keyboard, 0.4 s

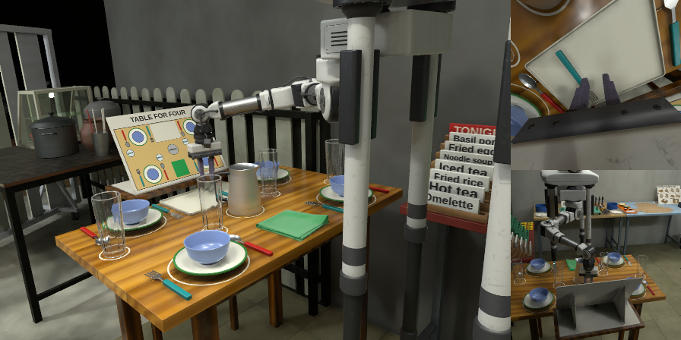R -193 390 1366, 0 100 -2, -88 -1 -48, 25. Base. Camera 1216, -1 27 96, 100 5 0

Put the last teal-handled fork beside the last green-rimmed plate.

> d34 f21 w29 i1 q13
